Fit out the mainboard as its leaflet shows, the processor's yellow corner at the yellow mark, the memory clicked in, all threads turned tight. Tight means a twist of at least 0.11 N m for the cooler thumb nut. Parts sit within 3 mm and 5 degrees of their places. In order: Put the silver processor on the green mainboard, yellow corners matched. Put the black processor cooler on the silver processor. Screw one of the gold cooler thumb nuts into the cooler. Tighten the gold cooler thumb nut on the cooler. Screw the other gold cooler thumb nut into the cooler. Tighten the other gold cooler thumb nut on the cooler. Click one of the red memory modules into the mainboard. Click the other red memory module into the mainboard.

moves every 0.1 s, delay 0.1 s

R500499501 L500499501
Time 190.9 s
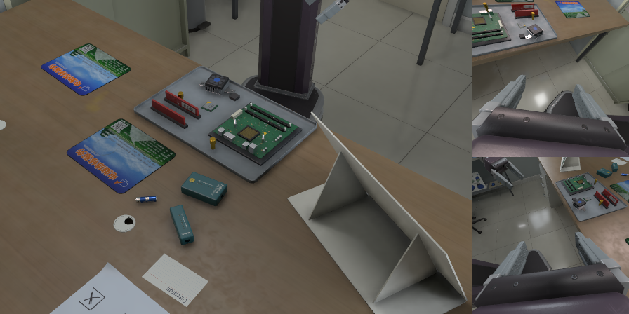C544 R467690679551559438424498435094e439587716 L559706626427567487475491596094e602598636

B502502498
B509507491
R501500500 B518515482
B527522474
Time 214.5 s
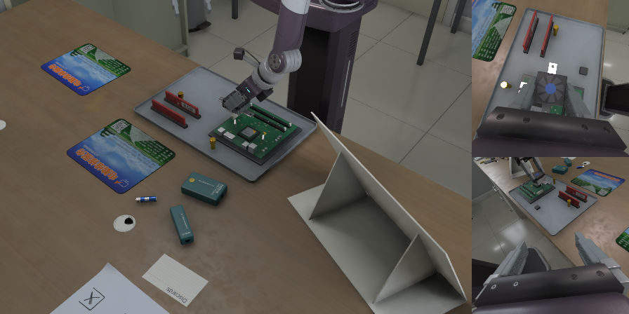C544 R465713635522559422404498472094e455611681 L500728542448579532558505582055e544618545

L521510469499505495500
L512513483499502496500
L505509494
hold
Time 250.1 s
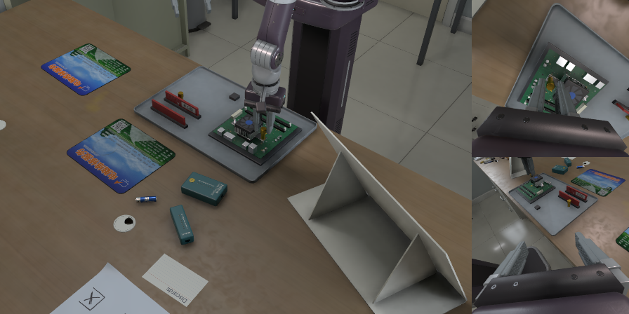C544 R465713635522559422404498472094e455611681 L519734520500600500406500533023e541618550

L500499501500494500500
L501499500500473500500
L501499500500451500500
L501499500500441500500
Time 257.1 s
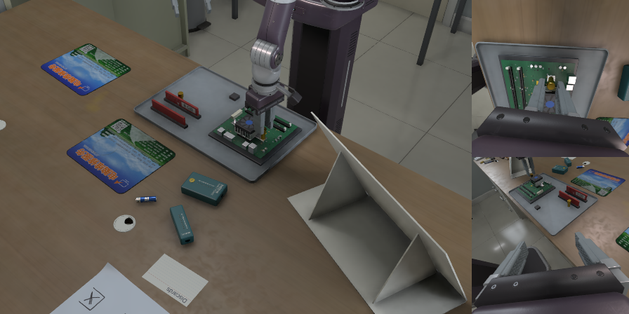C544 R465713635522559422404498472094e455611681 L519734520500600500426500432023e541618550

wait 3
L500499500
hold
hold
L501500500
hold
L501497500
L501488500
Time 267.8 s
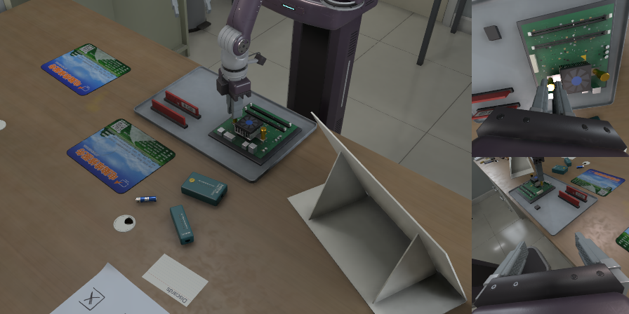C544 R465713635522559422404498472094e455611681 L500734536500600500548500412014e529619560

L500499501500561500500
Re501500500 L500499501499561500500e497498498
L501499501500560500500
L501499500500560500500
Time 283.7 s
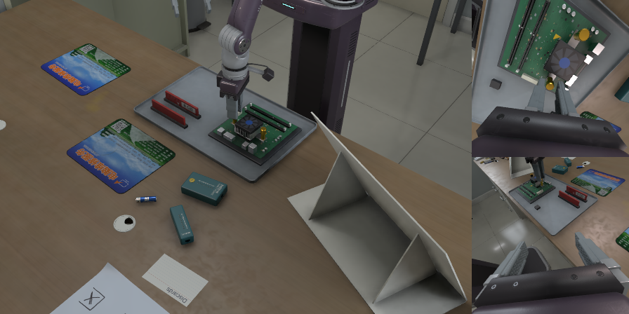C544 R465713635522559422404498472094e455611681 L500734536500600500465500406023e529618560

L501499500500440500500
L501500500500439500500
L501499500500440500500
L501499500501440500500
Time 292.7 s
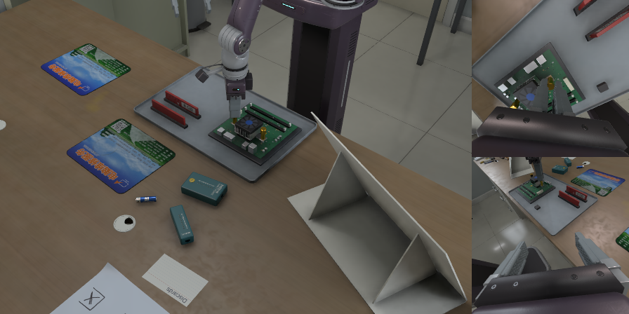C544 R465713635522559422404498472094e455611681 L500734536500600500491500600014e529619561

L501500500500551500500
L501500500500551500500
L501500500500552500500
L501500500500553500500
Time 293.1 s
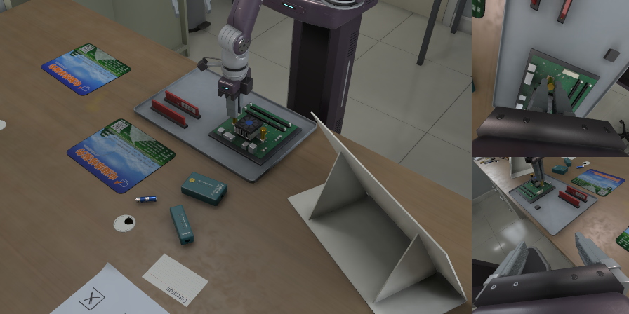C544 R465713635522559422404498472094e455611681 L500734536500600500547500588014e529619561

L501500500500552500500
L501500500500552500500
L501500500500552500500
L501500500500552500500
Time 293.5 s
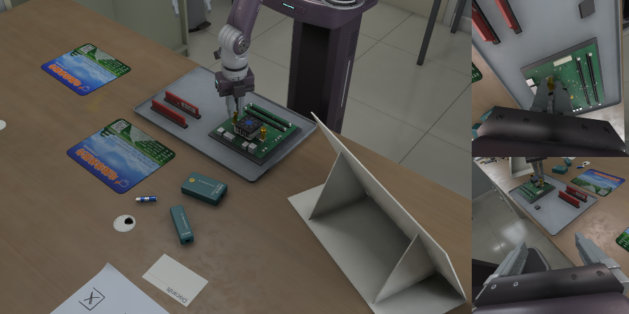C544 R465713635522559422404498472094e455611681 L500734536500600500598500521014e529619561

L501500500500551500500
L501500500500552500500
L500500500500552500500
L500500500500553500500
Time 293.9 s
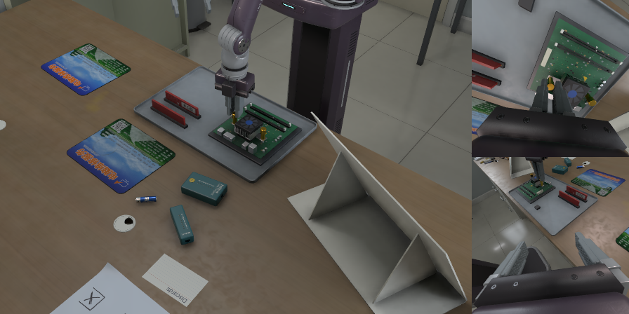C544 R465713635522559422404498472094e455611681 L500734536500600500590500457014e529619561

L500500500500553501500
L500500500500552501500
L500500500500552500500
L500500500500550500500
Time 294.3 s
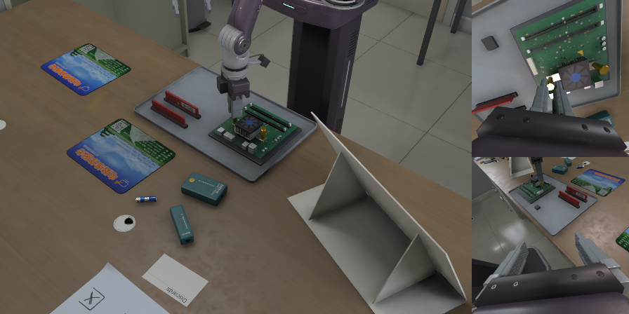C544 R465713635522559422404498472094e455611681 L500734536500600500525500403014e529619561

L500500500500538500500
L500500500500526501500
L501500500499519501500
L501500500499518501500
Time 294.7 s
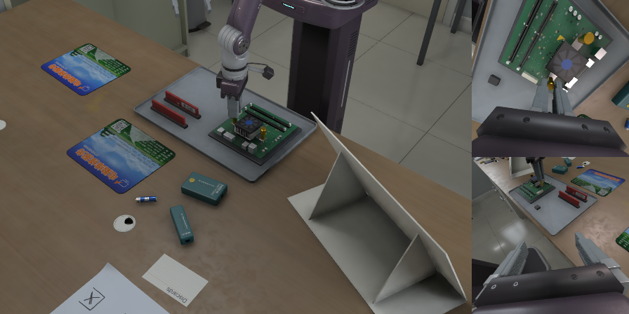C544 R465713635522559422404498472094e455611681 L500734536500600501473501404014e529619560

L501500500500517500500
L501500500500517500500
L501499500500515500500
L501499500500514500500
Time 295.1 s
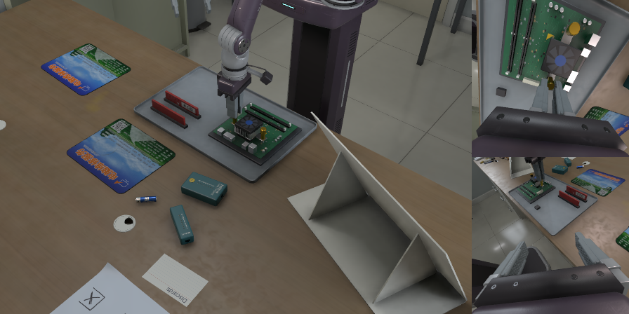C544 R465713635522559422404498472094e455611681 L500734536500600500449500414014e529619561

L501499500500513500500
L501499500500513500500
L501499500500513500500
L501499500500512500500
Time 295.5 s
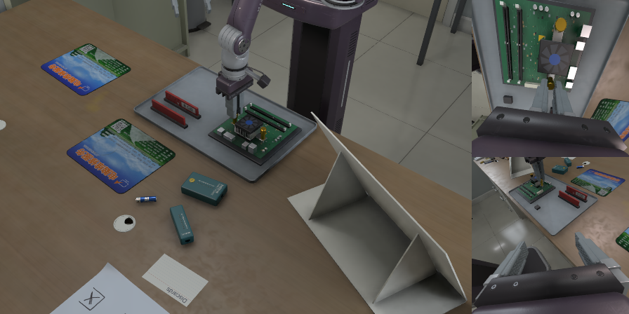C544 R465713635522559422404498472094e455611681 L500734536500600500431500427014e529619561

L501499500500510501500
L501499500500509501500
L501499500500507500500
L501499500499507500500
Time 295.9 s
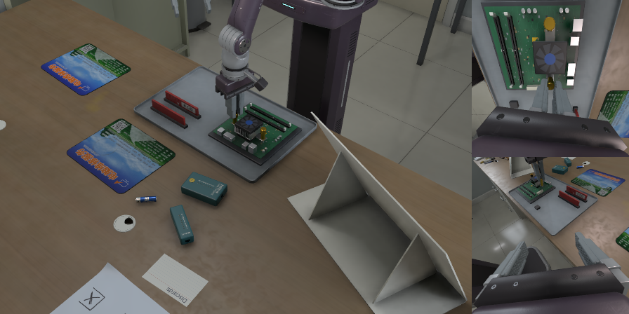C544 R465713635522559422404498472094e455611681 L500734536499600501421500438014e529619560

L501499500499507500500
L501499500500507500500
L501500500500507500500
L501500500500506500500
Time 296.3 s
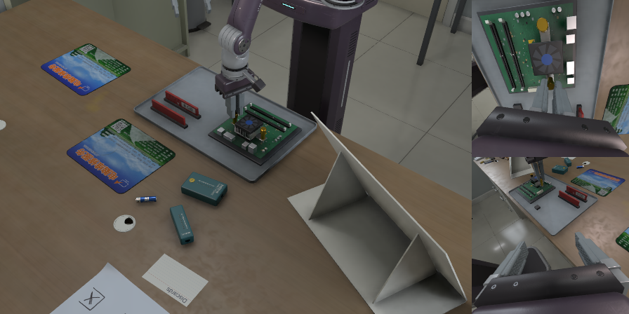C544 R465713635522559422404498472094e455611681 L500734536500600500416500446014e529619561

L500499500500504500500
hold
hold
L500499500500509501500
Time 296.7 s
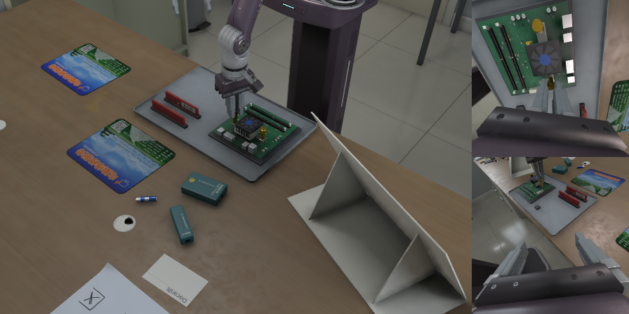C544 R465713635522559422404498472094e455611681 L500734536500600500413500451014e529619561

L501499500500517501500
L501499500500516500500
L501499500500512500500
hold
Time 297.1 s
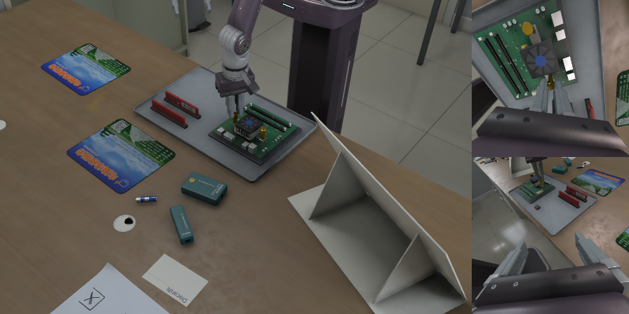C544 R465713635522559422404498472094e455611681 L500734536500600500406500465014e529619561

hold
L500500500500501500500
hold
hold
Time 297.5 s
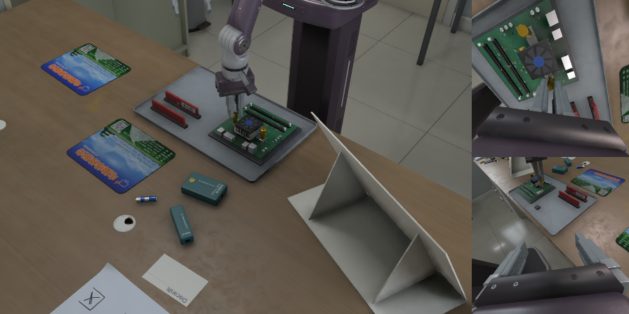C544 R465713635522559422404498472094e455611681 L500734536500600500404500472014e529619561

L501499500500501500510
L501499500500500500509
L501500500500500500500
hold
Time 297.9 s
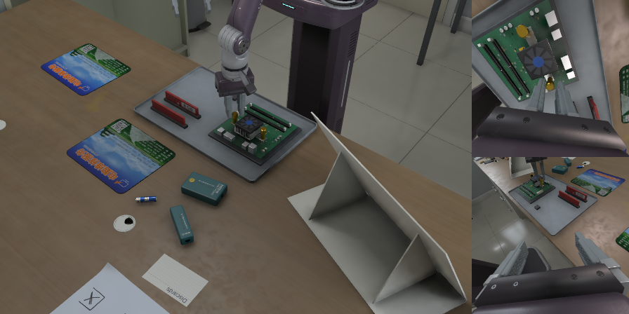C544 R465713635522559422404498472094e455611681 L500734536500600500404500472023e529619561

hold
hold
L501488500
L499479501
L488482504500496500500
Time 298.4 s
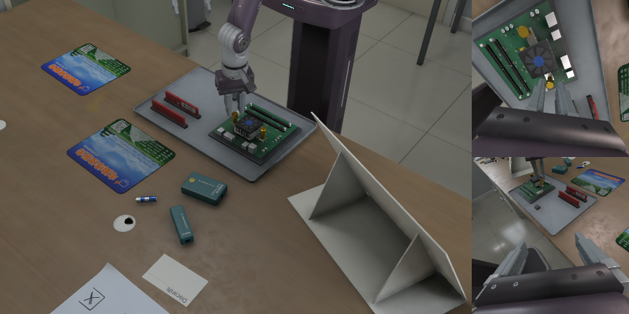C544 R465713635522559422404498472094e455611681 L500731536500600500404500472023e530618561

L475491508500491500503
L461497512500486500500
L454499514500484500503
L450499515500483501500
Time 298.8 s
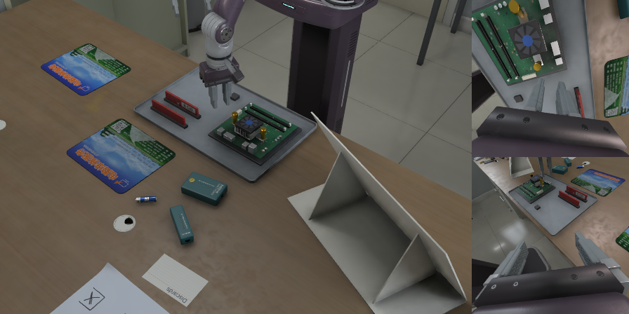C544 R465713635521559422404498472094e455611681 L490728539500600500408500461026e526617565

L450500516500482501500
L450501516500482501500
L450502515500483501504
L454510514500484501500
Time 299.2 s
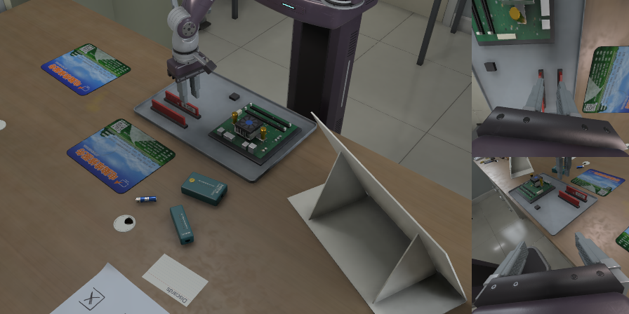C544 R465713635521559422404498472094e456610681 L466728546501600500423500437031e515625570

L461518512500485501500
L476521507500489501500
L491519502500494501500
L499512500
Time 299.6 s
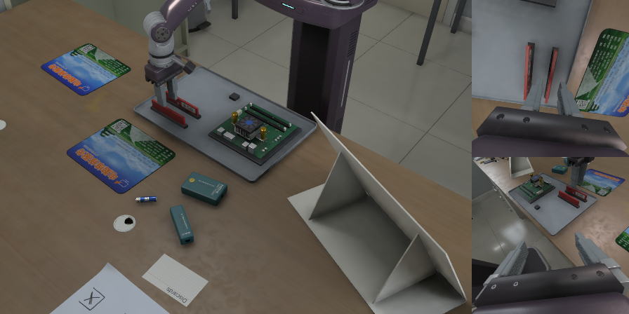C544 R465713635522559422404498472094e456610681 L452734550501600500435501424031e506640573

L501503500
hold
L502499500500500501500
hold
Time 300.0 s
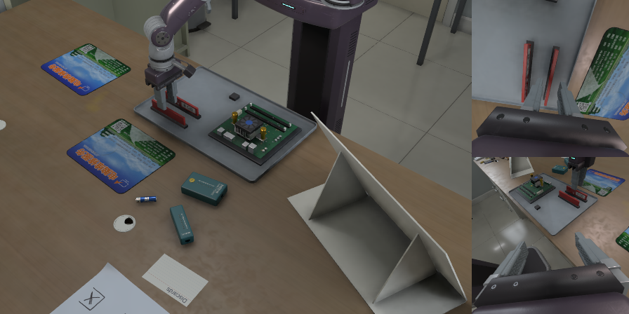C544 R465713635522559422404498472094e456610681 L452737551500600500436500423031e506643573

hold
L501505500500501500484
L500510501
L501513501
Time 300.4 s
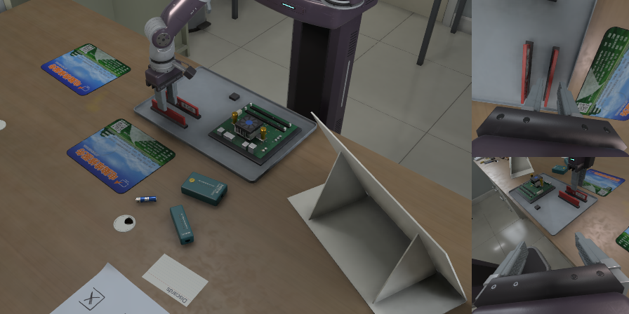C544 R465713635522559422404498472094e456610681 L452738550500600500436500423030e506643572

L501512500
L501510500
L501506500
L501503500
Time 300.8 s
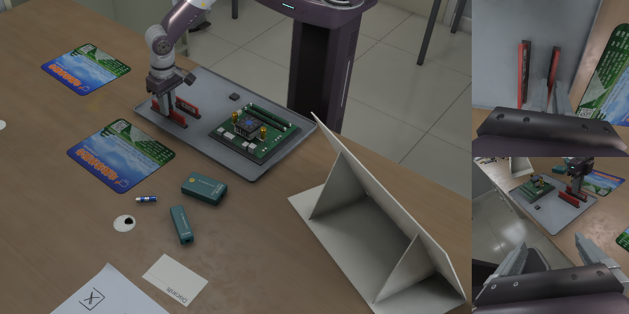C544 R465713635522559422404498472094e456610681 L452744551500600500436500423015e505648572

L501501500
L501500500
hold
L502499500500501501484
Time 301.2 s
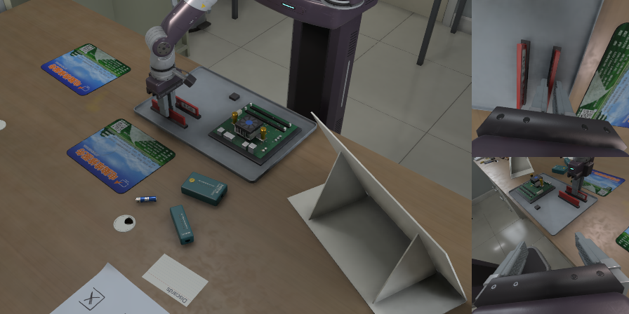C544 R465713635522559422404498472094e456610681 L451745551500600500436500423015e505649572

hold
L501499500500500500500
hold
hold
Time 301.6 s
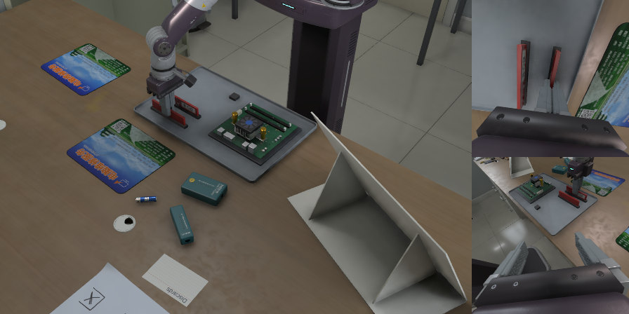C544 R465713635522559422404498472094e456611681 L452745551500600500435500424005e505649572

hold
L501491500
L501482500
L501474500
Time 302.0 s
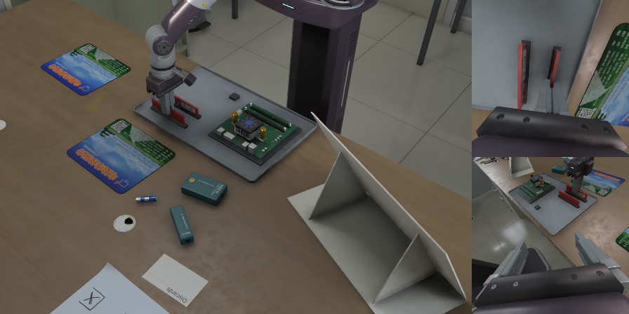C544 R465713635522559422404498472094e456611681 L451743551500600500436500424005e505648572

L503471500
L510469499
L519470498
L534474496
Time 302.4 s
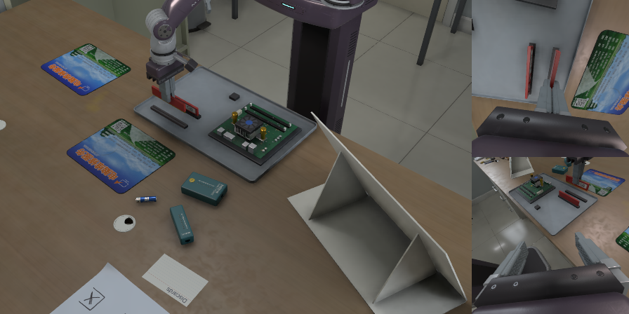C544 R465713635522559422404498472094e455611681 L454731550499600500435499424005e507637573

L547480494
L556489493
L559496494
L558499494
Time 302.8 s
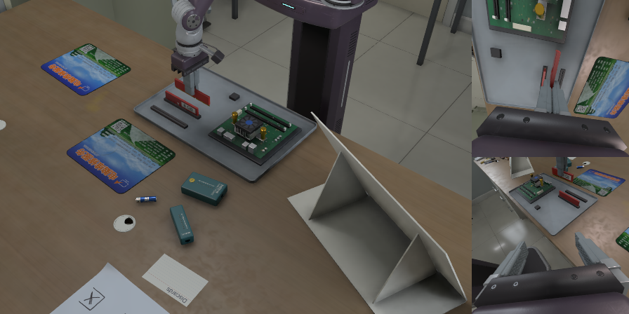C544 R465713635522559422404498472094e455611681 L473724548499600500435499424005e517621571

L558499493
L559500493
L558500494
L559500493
